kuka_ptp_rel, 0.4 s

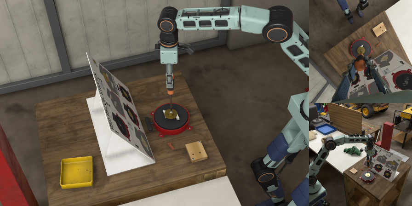R joints 13 35 -15 66 9 81 -10, 568 -217 243, 0 0 -100, 30 95 0, 32. Torso joints 394. Base. Camera 886 922 1434, -14 -65 -75, -97 26 -4

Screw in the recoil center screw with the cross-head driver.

PTP_REL {A1 5.23, A2 -0.01, A3 10.12, A4 -0.87, A5 -6.06, A6 0.00, A7 -46.26}
GRIP(22.7)
